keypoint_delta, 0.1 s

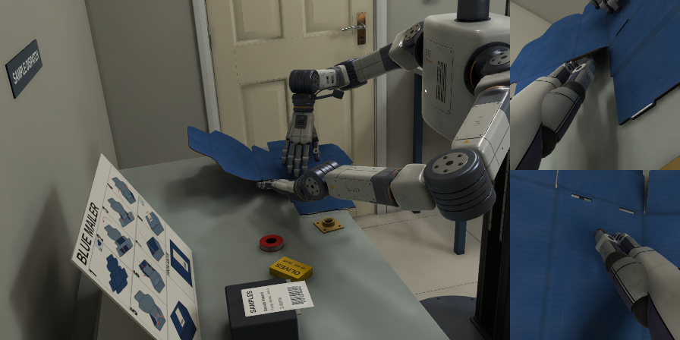R 110 609 1523, 12 93 35, -33 37 -87, 30, tips 55 104 74, 26 143 96, 4 153 102, -18 145 97, -40 122 85. L 11 640 1210, -41 90 16, 26 29 -92, 31, tips 55 -104 74, 27 -145 95, 5 -154 102, -17 -142 101, -40 -123 86. Base. Camera 1440, -3 39 92, 100 9 0

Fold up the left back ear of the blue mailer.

R498509497504494505508495515t499501500i500501499m498498503r500500500l500500500 L518484520487495486486495495t500500500i500502502m499501500r500497495 B500500500
